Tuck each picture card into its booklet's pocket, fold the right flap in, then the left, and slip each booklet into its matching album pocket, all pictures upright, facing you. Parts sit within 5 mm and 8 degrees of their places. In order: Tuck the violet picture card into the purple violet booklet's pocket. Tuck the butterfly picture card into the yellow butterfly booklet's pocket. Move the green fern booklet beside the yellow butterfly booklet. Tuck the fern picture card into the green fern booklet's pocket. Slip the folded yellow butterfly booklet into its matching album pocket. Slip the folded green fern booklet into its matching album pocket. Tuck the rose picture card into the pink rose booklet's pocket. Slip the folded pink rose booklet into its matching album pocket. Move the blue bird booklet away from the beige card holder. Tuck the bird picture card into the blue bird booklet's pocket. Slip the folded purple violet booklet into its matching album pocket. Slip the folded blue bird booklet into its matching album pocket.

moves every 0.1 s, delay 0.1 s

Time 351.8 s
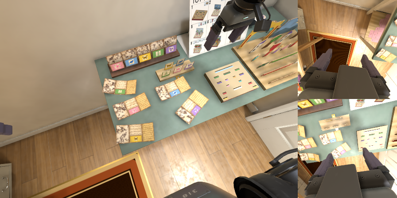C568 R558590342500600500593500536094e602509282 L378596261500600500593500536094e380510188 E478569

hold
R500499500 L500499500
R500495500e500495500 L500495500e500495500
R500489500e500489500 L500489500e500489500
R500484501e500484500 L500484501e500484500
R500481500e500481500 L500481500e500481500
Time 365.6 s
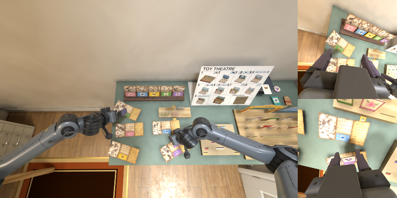C568 R530704268494600508591502542049e603622244 L449675303528582550595469499094e363611228 E500569

R494509493493498494500e478502522
R497503497497499498500e492498512
hold
L500500500
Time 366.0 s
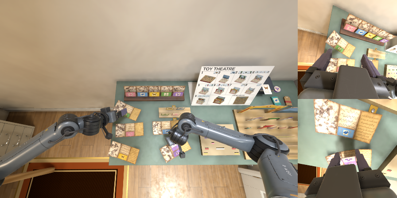C568 R528707265501600499590500544049e598622251 L449675303528582550595469499094e363611228 E500569

hold
hold
hold
R499508502e498498504
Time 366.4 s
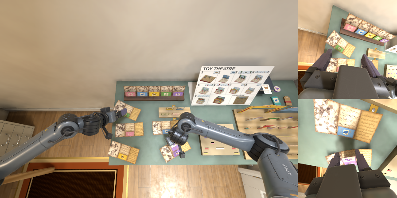C568 R528707265501600498590500544049e598622251 L449675303528582550595469498094e363610228 E500569

R498515504e497496508
R499514503e497498505
R500509500
R502506496
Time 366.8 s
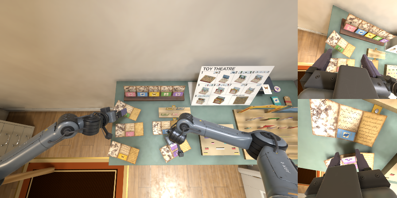C568 R528713266501600498590500544049e597621253 L449675303528582550595469499094e363610228 E500569

R503504494
R501507497
R498511503
R497514504
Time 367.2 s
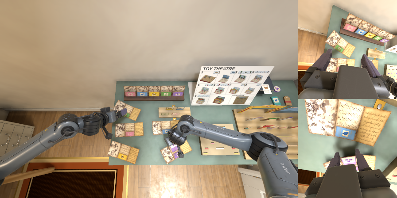C568 R528715265501600498590500544050e597622252 L449675303528582550595469498094e363610228 E500569

R499513503500500500506
R500508501
hold
hold
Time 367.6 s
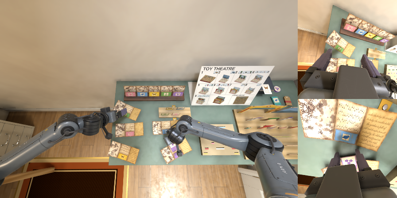C568 R528719266501600498590500544056e595623251 L449675303528582550595469499094e363610228 E500569

R499499501502500501500
R498499503508500504500
R498498504514500507500
R499498503517500509500
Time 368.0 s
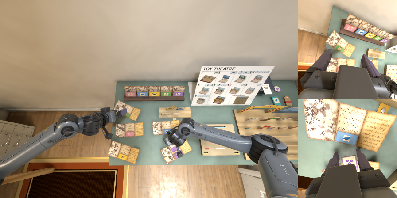C568 R527719267496600509590500544056e601622247 L449675303528582550595469498094e363610228 E500569

R498497504517500509500e527486485
R498497504516500508500e520487491
R498498506515500508460
R500500503510500505500
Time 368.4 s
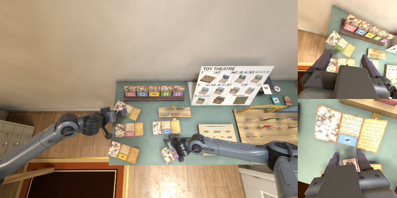C568 R526718269484594532590500544056e610617242 L449675303528582550595469498094e363610228 E500569

R501502501
hold
hold
hold
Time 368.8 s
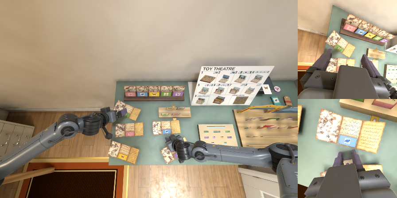C568 R526718269483592535590500544022e610617242 L449675303528582550595469498094e363610228 E500569

hold
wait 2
R501501499500501500500
R502500498
R504499495
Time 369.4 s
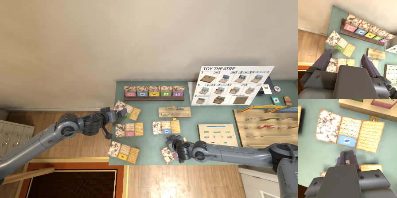C568 R527718269483592535590500544016e611617241 L449675303528582550595469499094e363610228 E500569

R504499493
R503500492
R503500492
R504500493
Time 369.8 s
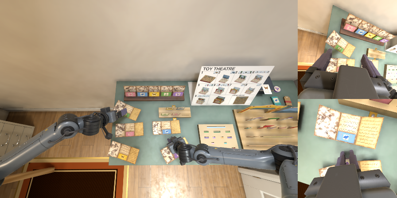C568 R528718266483592535590500544016e612616240 L449675303528582550595469498094e363610228 E500569

R504500494
R502500496
hold
hold
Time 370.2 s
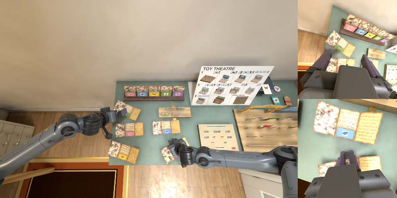C568 R529718264483592535590500544016e613616239 L449675303528582550595469498094e363610228 E500569

R500499499
R501499497
R503500495
R504500493
R504500492
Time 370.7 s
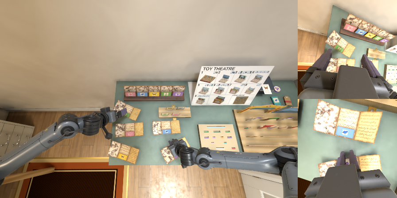C568 R530718262483592535590500544016e614615238 L449675303528582550595469498094e363610228 E500569

R503500493
R502500496
hold
hold
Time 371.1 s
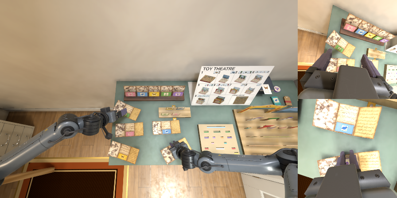C568 R531718260483592535590500544016e614615237 L449675303528582550595469498094e363610228 E500569

hold
R502490500498500501500 L511505490498499498460
R505481501496500503510e513483500 L522511479496498496460
R510478502492499506500 L532515470495497494460e510515494
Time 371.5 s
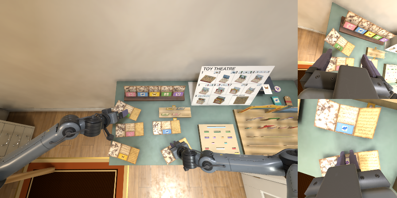C568 R532714260481593533590503543016e617612237 L454677298529583548594466501094e365613227 E500569

R512478501488497509500 L536517466495497493500e512518491
R514479500486497510500 L538518465494497492460e514521488
R517482499485497510500 L538518464494497492466e516521486
R518486499485497510500 L537518465494497492500e516520485
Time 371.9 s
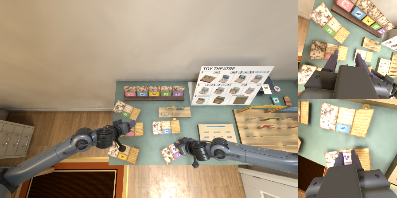C568 R537706260469593517587521545026e624602236 L468684285536583543590457508048e369619224 E500569

R521491499485497509500 L538519464494497492500e518520485
R523497499485497509500 L538518464494497492500e519520484
R524501500486497510500 L538517465495497493500e520519484
R524506500486497510500 L537518465495497493500
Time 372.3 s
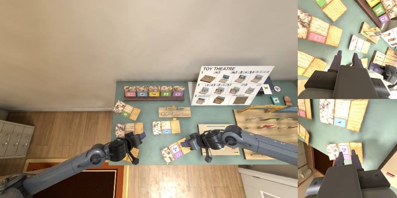C568 R548703259453588492579545541026e629592235 L486693267544582536583448517036e379630216 E500569

R522509499486497510500 L538518464494497492500
R519510500488497509500 L537518464494497492500
R516510500490497507500 L536518465494497492500
R509507499493498504500 L536517466494497493500e524513486
